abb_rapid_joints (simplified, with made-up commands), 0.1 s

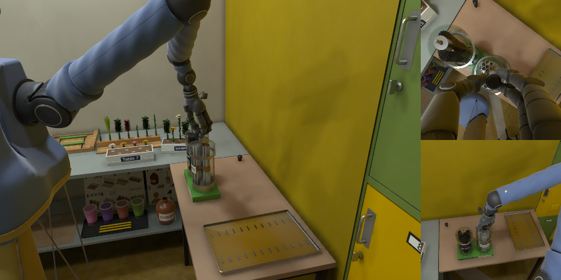R joints 20 126 -33 134 -57 4 -107, 424 -663 1089, 17 -17 -97, -65 -76 2, 14, tips 0 -18 175, 15 19 177, -15 17 177. Torso joints 714. Base. Camera -865 -853 1603, 91 10 -39, 11 -99 -2
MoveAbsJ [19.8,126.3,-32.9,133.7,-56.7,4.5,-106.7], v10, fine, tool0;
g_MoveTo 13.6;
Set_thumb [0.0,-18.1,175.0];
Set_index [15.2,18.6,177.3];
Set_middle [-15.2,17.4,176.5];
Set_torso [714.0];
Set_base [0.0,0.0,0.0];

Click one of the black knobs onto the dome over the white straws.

MoveAbsJ [19.6,125.7,-33.4,133.7,-56.5,3.6,-106.7], v80, fine, tool0;
g_MoveTo 0.0;
Set_thumb [0.0,-0.7,166.8];
Set_index [15.2,1.9,170.9];
Set_middle [-15.2,3.4,171.5];
Set_base [0.2,-0.1,0.0];
